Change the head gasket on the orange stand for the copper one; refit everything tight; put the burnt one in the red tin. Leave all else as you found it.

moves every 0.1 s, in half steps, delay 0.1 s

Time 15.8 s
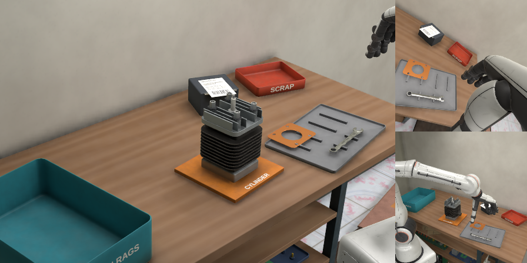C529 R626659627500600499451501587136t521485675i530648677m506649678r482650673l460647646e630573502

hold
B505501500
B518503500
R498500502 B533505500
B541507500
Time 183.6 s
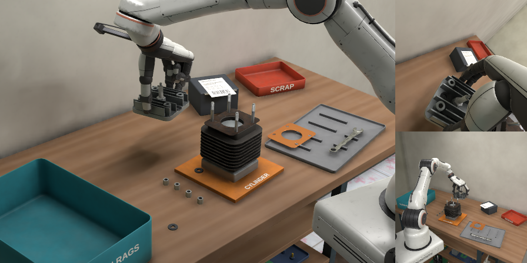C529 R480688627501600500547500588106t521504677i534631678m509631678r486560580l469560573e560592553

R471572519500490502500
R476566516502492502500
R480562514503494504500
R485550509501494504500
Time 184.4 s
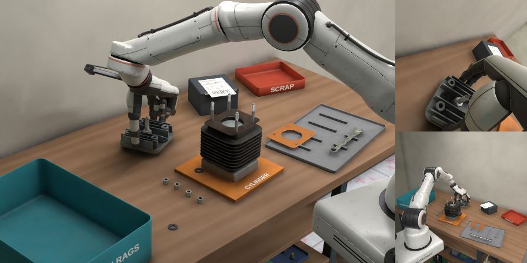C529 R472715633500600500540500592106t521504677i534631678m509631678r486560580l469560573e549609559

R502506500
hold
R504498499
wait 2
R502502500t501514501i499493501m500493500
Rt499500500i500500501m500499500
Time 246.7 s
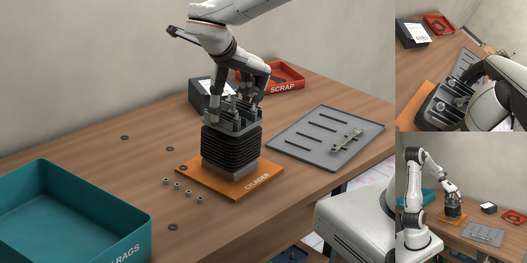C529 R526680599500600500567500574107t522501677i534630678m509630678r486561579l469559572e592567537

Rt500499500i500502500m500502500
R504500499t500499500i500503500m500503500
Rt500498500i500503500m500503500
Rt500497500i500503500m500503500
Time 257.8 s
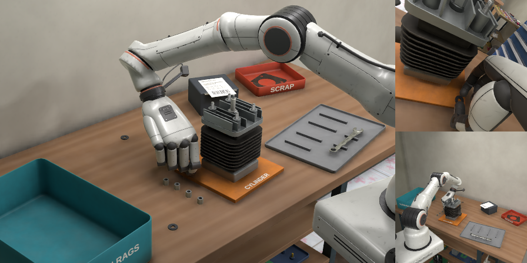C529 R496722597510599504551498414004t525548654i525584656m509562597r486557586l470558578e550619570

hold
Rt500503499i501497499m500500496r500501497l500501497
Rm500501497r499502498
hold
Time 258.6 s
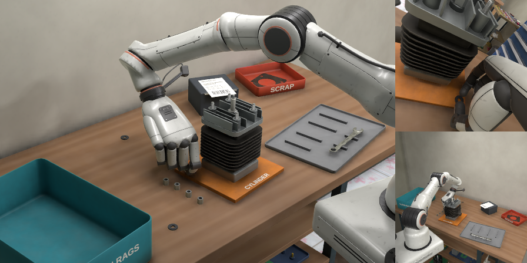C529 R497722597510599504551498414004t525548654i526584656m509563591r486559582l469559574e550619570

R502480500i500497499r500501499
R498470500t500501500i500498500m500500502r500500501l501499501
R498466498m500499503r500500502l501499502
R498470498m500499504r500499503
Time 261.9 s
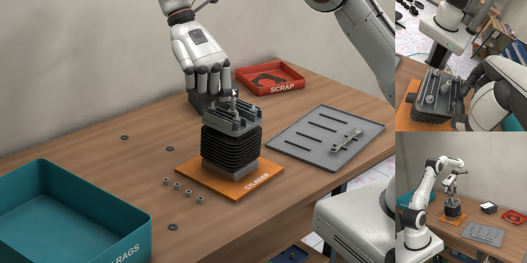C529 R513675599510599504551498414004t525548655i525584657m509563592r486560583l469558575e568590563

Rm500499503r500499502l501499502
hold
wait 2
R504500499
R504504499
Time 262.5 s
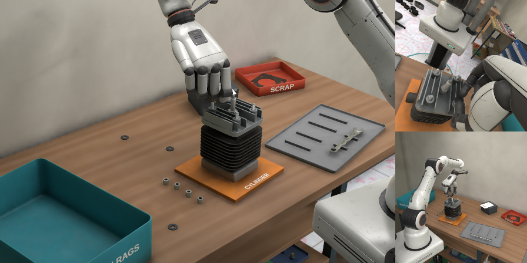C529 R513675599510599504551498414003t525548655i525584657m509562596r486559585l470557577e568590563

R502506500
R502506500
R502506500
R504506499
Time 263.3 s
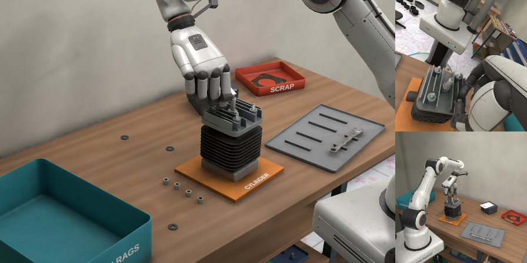C529 R513677599510599504551498414003t525548655i525584657m509562596r486559585l470557577e567591564

hold
R502500500i501496498m500500501r500500501l500500501
R502502500t501506497i501493496r499500500
R502504500t502510495i502490494m500501498r499501498l500501498
R504506499t501508497i501492496
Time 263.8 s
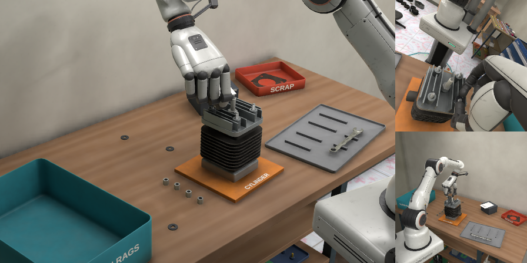C529 R513678599510599504551498414003t525548655i525584657m509562596r486559586l469557578e567591564

R504506499t500503499i500497499m500500499r501500500l500500499
R502504500t500499500i500501500m500499502l500499502
Ri500502501m500499502
Rt500497500i500503500r500500501
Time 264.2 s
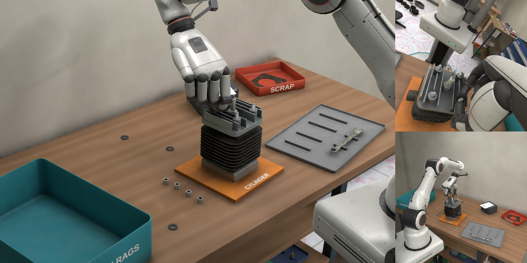C529 R513679599510599504551498414003t525548655i525584657m509562596r486559585l469557577e567591564

Rt500495500i500506500m500500503r500499503l501500502
R504496499i499505500m500500506r500498504l501500502
R504490499i499504500m500500507r500498504l501500502
R502480500m500500505r499500503l500500502
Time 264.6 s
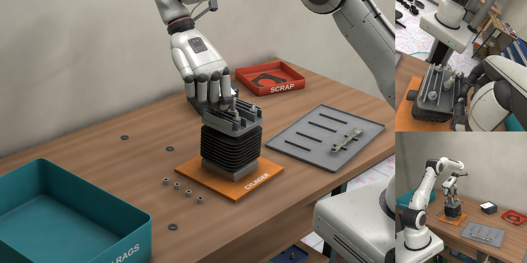C529 R513679599510599504551498414011t525543655i525590657m509561600r487557589l469557580e567591564

R502466498500498500500i500500499m500500503r499500503l500500502
R504460497500492500500m500500502r500500503l500500502
R504464497500482500500r500500503l500500502
R504470499500470498500
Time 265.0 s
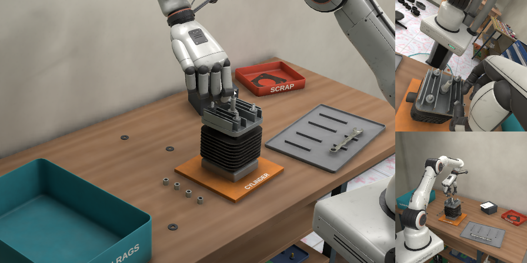C529 R513673599509600504553498415012t525543655i525591657m509561604r486557592l469557582e568590563

R502480498500464498500l501499502
R502490498502464500500
R500496502502464500500
R499498504500464498500
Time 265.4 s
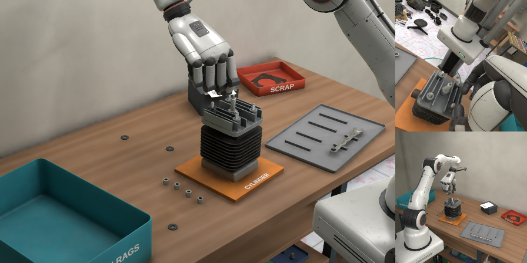C529 R513669599507600506575499433012t525543655i525591656m509561605r486557594l470556584e566588559

R495500509500464498500
R490500514500464500500
R480498524500462500500
R468498536500462500500
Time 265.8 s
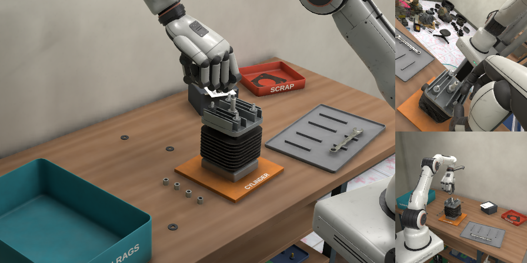C529 R511669602505600507590498456012t525543655i525591656m509561605r486557594l470556584e563590557

R454500550498464500500
R447504562498464502500
R449522559498464502500
R457538548498462502500
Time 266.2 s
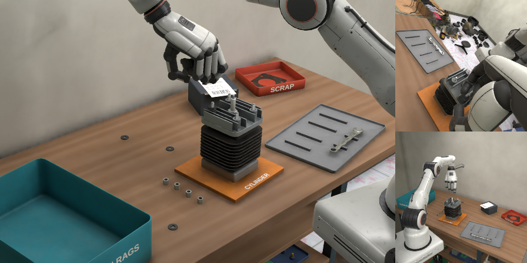C529 R500670613503600506598498483012t525543655i525591656m509561605r486557594l470556584e554603561

R468558536498462502500
R476574526498464502500
R479584522498464502500
R481588519498462502500
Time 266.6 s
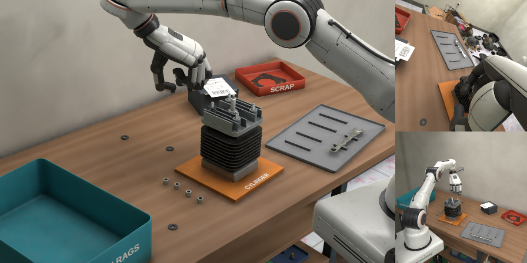C529 R494682620503600503600497507012t525543655i525591656m509561605r486557594l470556584e551609562

R483586519498464502500
R485584517498468502500
R488578512498474502500
R493570507501480504500
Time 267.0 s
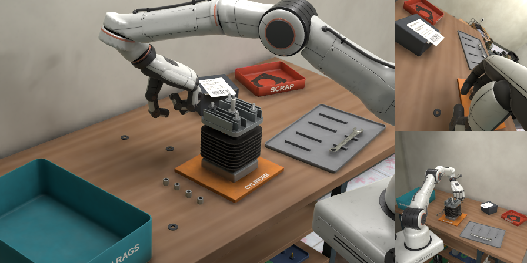C529 R490703624503600500593497536012t525543655i525591656m509561605r486557594l470556584e548614562

R497560505501490504500
R500548502
R502534500
R502522498
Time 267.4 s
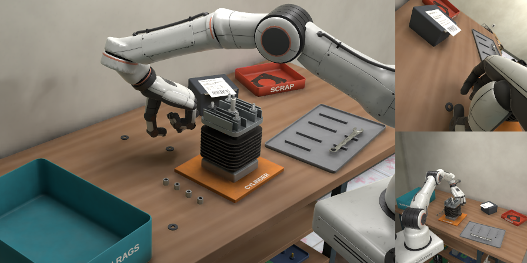C529 R489715625502600500591498542012t525543655i525591656m509561605r486557594l470556584e547618562

R502510498
hold
hold
hold
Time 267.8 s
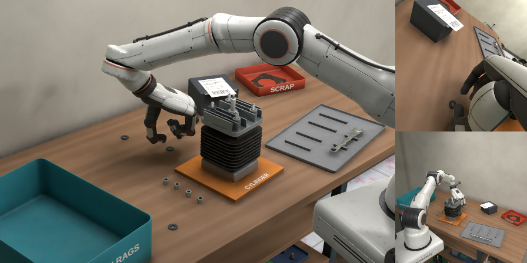C529 R489718625501600500591498542012t525543655i525591656m509561605r486557594l470556584e546618562

R502504500
R500510500
R500518500
R498522498
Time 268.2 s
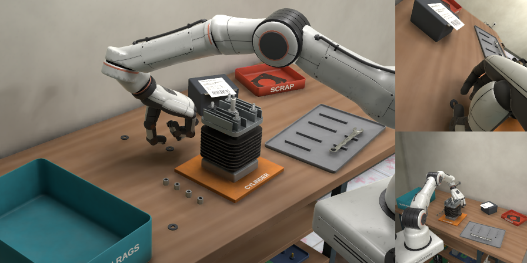C529 R488720625501600500591498542012t525543655i525591656m509561605r486557594l470556584e546619563

R500522498
R502518500
R502510500
R502506500
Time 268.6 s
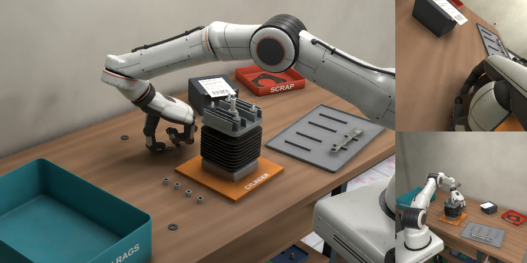C529 R488725625502600500591498542012t525543655i525591656m509561605r486557594l470556584e545622563

hold
hold
Rt500503500i500498501
Rt500505500i501496501
hold
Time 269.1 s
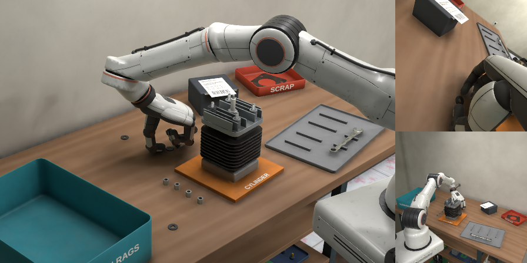C529 R488725625501600500591499542011t525543655i525590656m509561605r486557594l470556584e545623563

Rt500503500i501495500
Rt500502500i500495500
Rt500502500i500495500
Rt500498500i499500500
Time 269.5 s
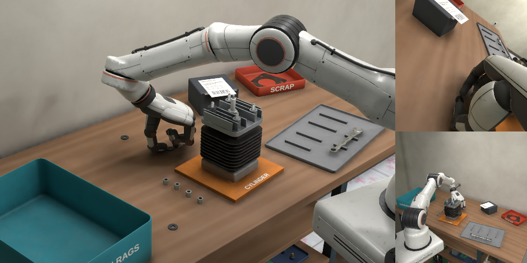C529 R488725625501600501591498542004t525548655i526585657m509561605r486557594l470556584e545623563

R502500498t500501498i500498498m500501499r500500499l500500499
Rt500503498i500497498m500500496r500500496l501500496
Rt500504498i501496499m500500495
Rm500500495r500500496l501501496
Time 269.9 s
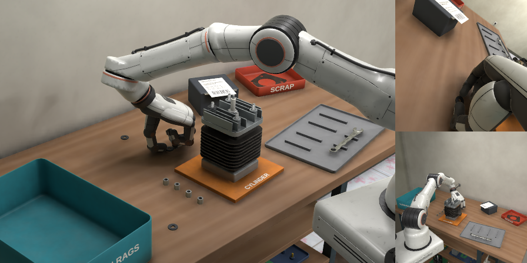C529 R488725625501600500591499542004t525547655i525584656m509562602r486557592l470556582e545623563

Rm500500495r500500496l501501496
Rm500500496r500500496
Rm500500496r500501496l500501497
Rm500500496r500501496l500501497
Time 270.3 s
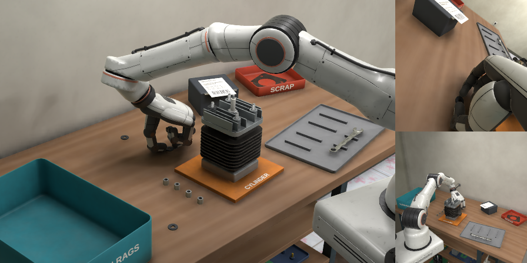C529 R488725625501600501591499542004t524547655i526584657m509562596r486557587l470557577e545623563

hold
Rm500501497r499501497l500501498
hold
Ri500496498r499502498
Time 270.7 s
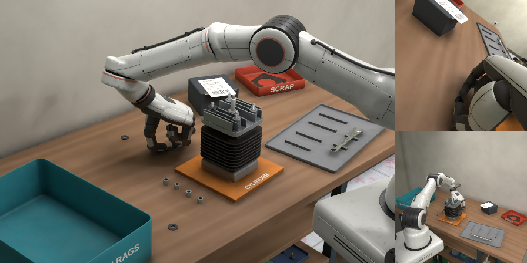C529 R488725625501600501591499542005t524547655i526584657m509563592r486558582l469558574e545623563

hold
R502498500r500502499
R502494500t500503499i500497499m500500502r500501501l501499501
R502488500m500500503r500500502l501499502
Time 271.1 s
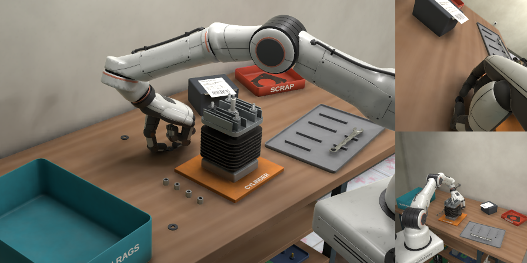C529 R488725625501600500591499542005t524547655i525584656m509563592r486560582l469559574e545623563

R504480499m500500503r500499503l501499503
R504468499m500500503
R504454499
R506438497
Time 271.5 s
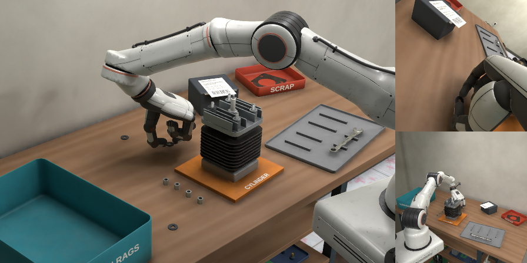C529 R488720625501600500591499542005t524547655i525584657m509563595r486559585l470557577e546620563

R510424496
R513412496
R519408493
R523404492r500500501
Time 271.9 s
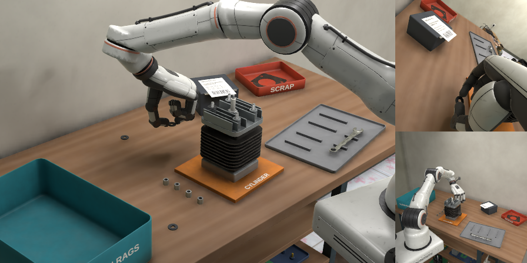C529 R490703624501600501591499542005t524547655i525584657m509563596r486559585l470557577e549611561

R525402490500502498500i501496498m500500499r500501500
R527400489t501504499r500501499l500500499
R529404489500502498500m500500497r500501498l500501498
R538416485r500501497
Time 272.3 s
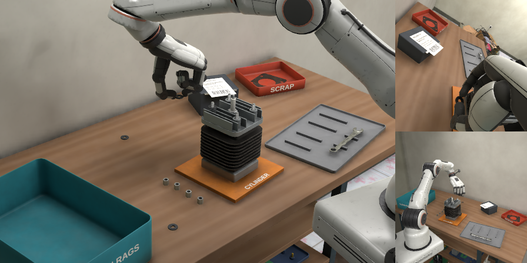C529 R494682622501600501591499541005t525547655i526584657m509563595r486560585l469557577e556599558

R550430482500502498500m500501497l500501498
R565454477
R577472473500502498500
R586488469
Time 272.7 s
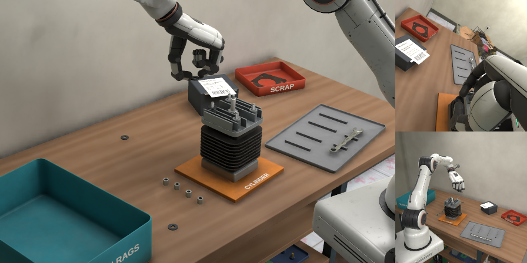C529 R506670618501600501591499540005t525547655i526584657m509564592r486560582l469559574e565587554

R586498469500502498500
R574508471
R553514479
R533520488
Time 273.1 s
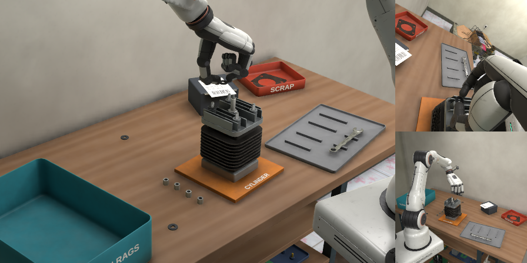C529 R522670612500600501592499540005t525547655i526584657m509564592r486560582l469559574e579575547

R519520493
R508514499
R504508499t500502499i500497499m500499501r499499501l501499501
R502504500m500499503r500499502l501499502
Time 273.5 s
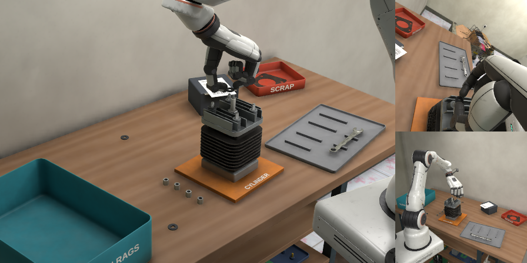C529 R525674611501600501592498539005t525547655i526584657m509563592r486560582l469558575e581574547

hold
Rm500500503r500500502l501499502
R504498499
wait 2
R504500499
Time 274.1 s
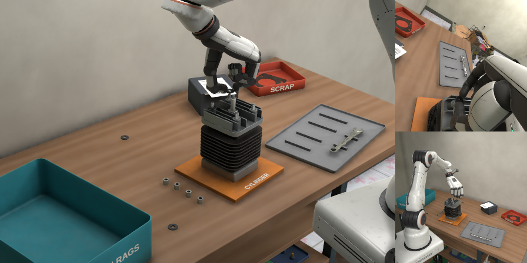C529 R525674611502600501592498539005t525547655i525583657m509563596r486559585l470557577e581574547

R504502499
R504504499
R504506497
R504508497
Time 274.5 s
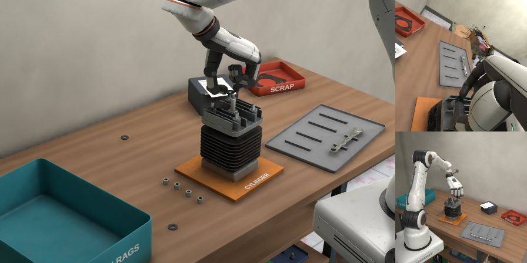C529 R525675611502600501592498539005t525547655i525583657m509563596r486559585l470557577e581574547

R502508500
R502506500
R502504500t500503499m500500501r500499501
hold
